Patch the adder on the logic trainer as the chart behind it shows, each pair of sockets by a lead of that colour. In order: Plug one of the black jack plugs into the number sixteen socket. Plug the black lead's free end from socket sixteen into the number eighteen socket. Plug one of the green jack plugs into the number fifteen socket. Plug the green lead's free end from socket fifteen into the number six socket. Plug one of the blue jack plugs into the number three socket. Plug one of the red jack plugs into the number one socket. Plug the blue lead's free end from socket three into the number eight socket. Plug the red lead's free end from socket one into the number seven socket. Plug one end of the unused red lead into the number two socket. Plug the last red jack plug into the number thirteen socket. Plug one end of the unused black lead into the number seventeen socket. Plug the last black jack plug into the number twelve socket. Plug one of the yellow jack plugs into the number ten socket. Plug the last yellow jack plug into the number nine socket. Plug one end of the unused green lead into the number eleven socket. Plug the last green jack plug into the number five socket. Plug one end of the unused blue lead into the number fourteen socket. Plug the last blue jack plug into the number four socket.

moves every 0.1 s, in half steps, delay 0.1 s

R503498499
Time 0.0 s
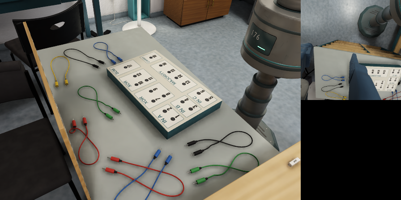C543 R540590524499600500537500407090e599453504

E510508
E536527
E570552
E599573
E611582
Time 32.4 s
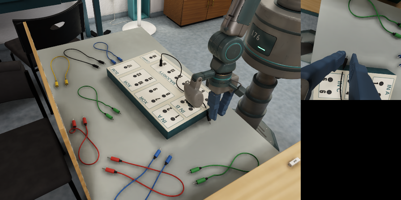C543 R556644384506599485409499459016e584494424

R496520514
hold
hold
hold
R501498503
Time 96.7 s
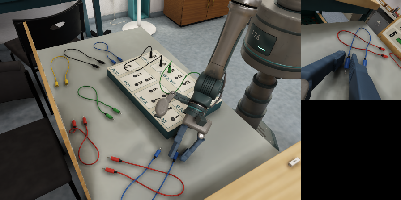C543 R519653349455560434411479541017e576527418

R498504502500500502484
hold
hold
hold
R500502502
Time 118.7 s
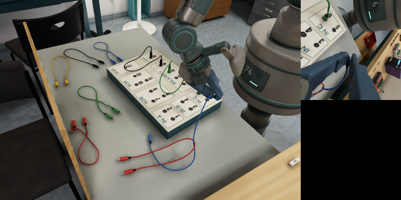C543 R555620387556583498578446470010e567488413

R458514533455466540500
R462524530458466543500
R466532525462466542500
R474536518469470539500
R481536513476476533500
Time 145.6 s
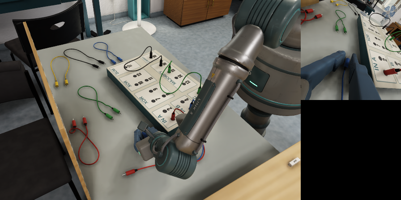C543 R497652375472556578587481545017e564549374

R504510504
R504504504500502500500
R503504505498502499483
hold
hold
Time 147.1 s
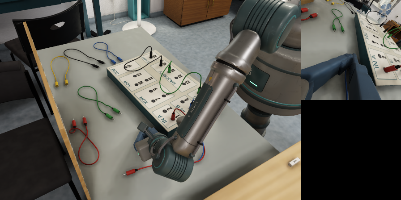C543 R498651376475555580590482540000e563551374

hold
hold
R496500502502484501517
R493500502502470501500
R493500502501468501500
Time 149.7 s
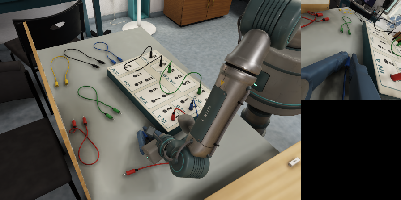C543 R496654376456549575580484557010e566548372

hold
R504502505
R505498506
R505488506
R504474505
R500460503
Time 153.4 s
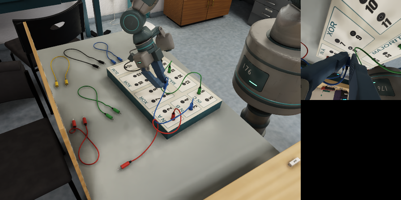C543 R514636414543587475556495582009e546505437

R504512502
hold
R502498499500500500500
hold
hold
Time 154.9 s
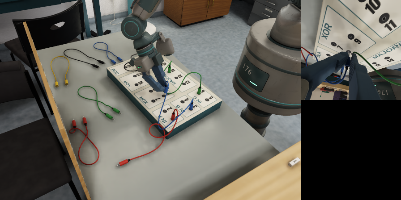C543 R515640415543586474557496582009e545508438

hold
hold
hold
hold
hold
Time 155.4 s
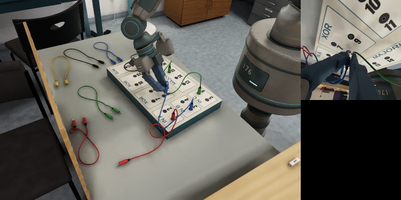C543 R515640415543586474557496582009e545508438

hold
hold
hold
hold
hold
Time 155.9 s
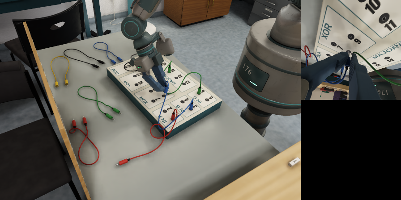C543 R515640415543586474557496582009e545508438

hold
hold
hold
hold
R499498498
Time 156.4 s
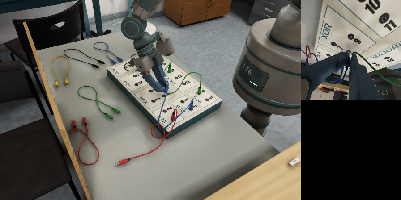C543 R515640415543586474557496582009e545508438

R498500497
R498502497
R499502498
R500504500
R502506499
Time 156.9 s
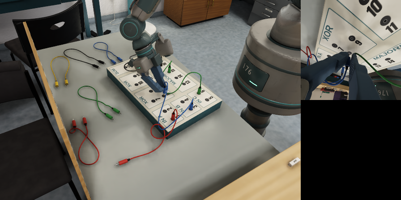C543 R514640415543586474556496582009e544509437

R502512499
R502514499
hold
R502504499501500502500
hold
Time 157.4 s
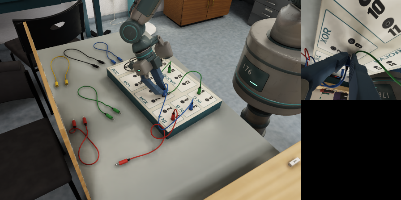C543 R514643415544586474556496582009e543511437

hold
R503498500500500500510
R504496502500500500506
hold
R504496502502500503500
R504494499512500516500
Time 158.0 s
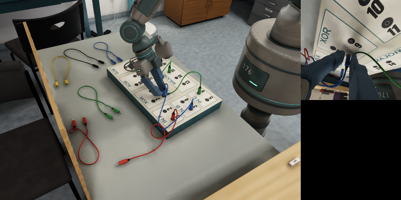C543 R514643415544586475556496582015e543511437

R506492495522500531500
R510490493529500541500
R508492494529500541500
R504494495523498532500
R502496496516498523484
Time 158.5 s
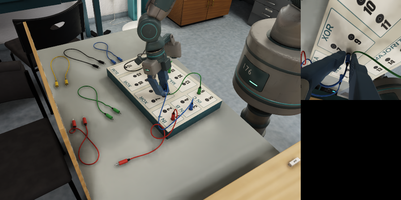C543 R515642414525596488558495581015e552499430

R502498496
R502498499503500505500
hold
hold
hold
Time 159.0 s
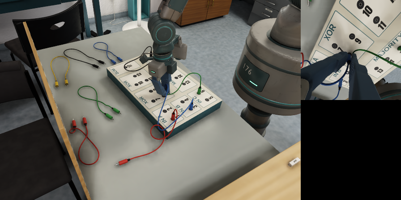C543 R515642414511599499558495581010e555495427

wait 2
R503502500497500500500
R501504502494500499500
R501506502
R503510500
R503514500
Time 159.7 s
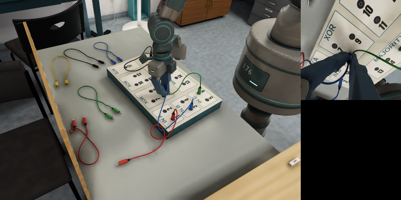C543 R515642414512599496558496582010e555496428

R503516500
R503516500
R503514500
R503516500
hold
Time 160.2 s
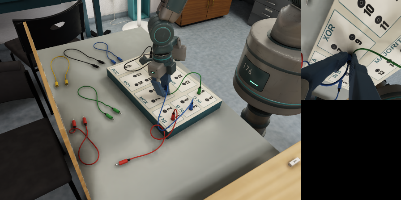C543 R515643414512599496558497582010e554497428

hold
R503504500
R503492500
R503490500
hold
hold
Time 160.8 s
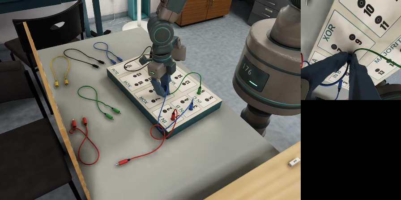C543 R515643414512599496558496581010e554496427

hold
hold
hold
R503488500
R503482500
R503478500
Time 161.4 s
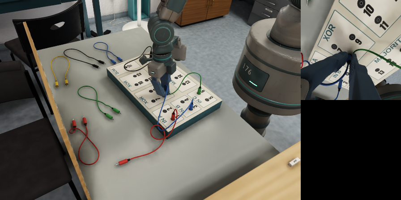C543 R515643414512599496558496581011e554496428

R503480500
R503488500
hold
hold
hold
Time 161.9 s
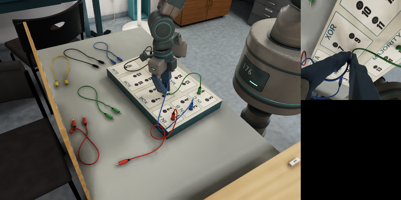C543 R515640414512599496558496581010e556494428

hold
R503502500
R503508500
R503512500
R503512500
R503514500
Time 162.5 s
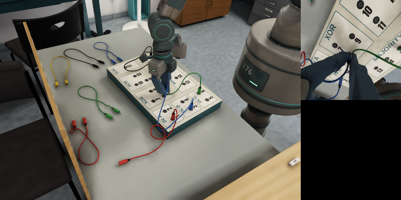C543 R515641414512599496558496581010e555495428

R503514500
R503516500
R503518500
R503514500
hold
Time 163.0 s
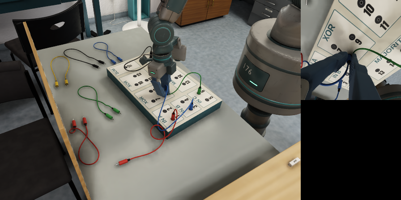C543 R515643414512599496558497582010e554497428

hold
R503502500
R503492500
R503490500
hold
hold
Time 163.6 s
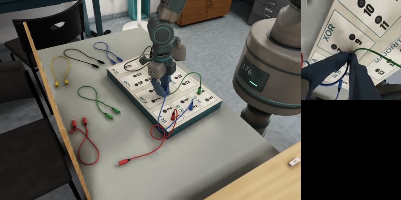C543 R515643414512599496558496581011e554496427

hold
hold
hold
R503508500
R503520500
R503522500
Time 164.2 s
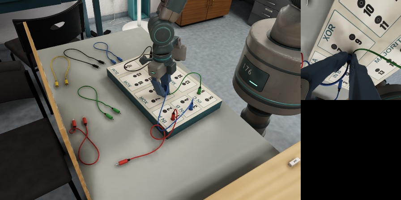C543 R515643414511599496558497581011e554496428

hold
R503520500
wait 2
R503512500
R503504500
R503502500
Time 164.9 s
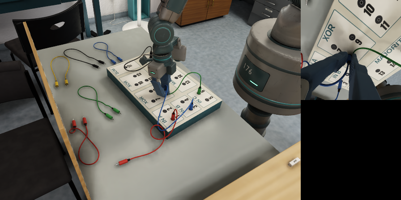C543 R515644414511599496558497581010e554497428

hold
hold
R504500502500500500510
R504500502500500500508
R505496504
R504486502
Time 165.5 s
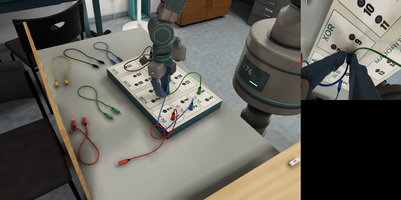C543 R515644414512599496558497581021e554497428

R500464503
R496440501
R490410493503496508500
R487392478504490519500
R479406442510482535500
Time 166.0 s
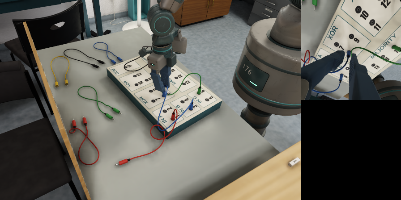C543 R514633414510599496557497582019e559489429

R472438411513476544500
R468468395515474547500
R470480405513476543500
R476486416512480537500
R479488424513484534500
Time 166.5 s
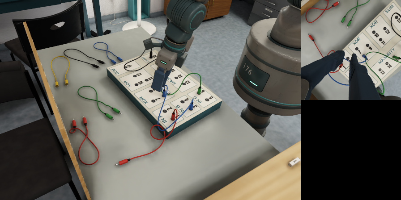C543 R507618394476597505541505591019e574480417

R475488419515484535500
R473486414517482539500
R474484414517482536500
R477484424513486529500
R483488444507492519500
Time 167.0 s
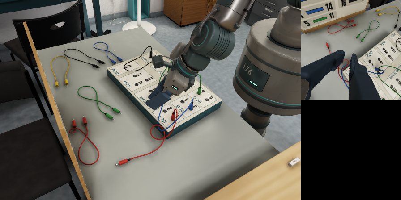C543 R502616376451586512527502596019e579484402

R490494467
R497496488
R500496498
hold
hold
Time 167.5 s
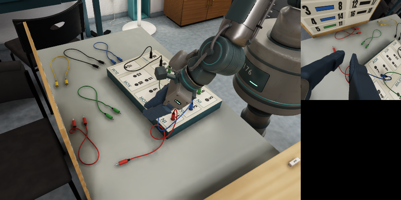C543 R499615365441580513522500598019e580487396

hold
hold
hold
R499498506
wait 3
R492504493
R482512481500498502500
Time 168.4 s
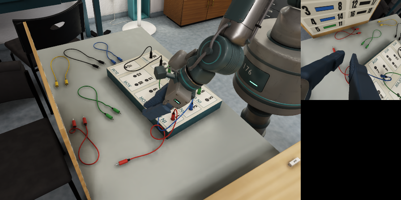C543 R499615365441580513522500598019e579487396

R466522468501484506500
R459526460503470514500
R455528455504460520500
R454530451505454524500
R454534448505450528500
